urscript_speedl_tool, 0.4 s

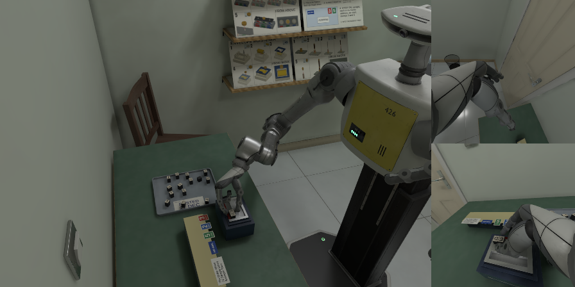R 55 837 722, 17 71 -69, -97 0 -23, 14, tips 15 30 134, 16 72 135, 7 48 76, -11 43 70. L 292 356 302, -75 66 3, -20 -27 94, 104, tips 9 10 133, 25 -112 135, 6 -113 135, -11 -113 131. Base. Camera 939, 0 61 80, 100 0 0

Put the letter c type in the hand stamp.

speedl(in_tool([0.027, 0.053, -0.090, 0.19, -0.14, -0.21]), a=5) # right
rq_move(222) # right
set_thumb([0.000, 0.000, 0.000]) # right
set_index([0.000, 0.000, 0.000]) # right
set_middle([0.000, 0.001, 0.006]) # right
set_ring([0.000, 0.001, 0.002]) # right
speedl(in_tool([0.000, 0.000, 0.000, 0.00, 0.00, 0.00]), a=5) # left
rq_move(0) # left
set_thumb([0.000, 0.000, 0.000]) # left
set_index([0.000, 0.000, 0.000]) # left
set_middle([0.000, 0.000, 0.000]) # left
set_ring([0.000, 0.000, 0.000]) # left
set_base([0.000, 0.000, 0.000])
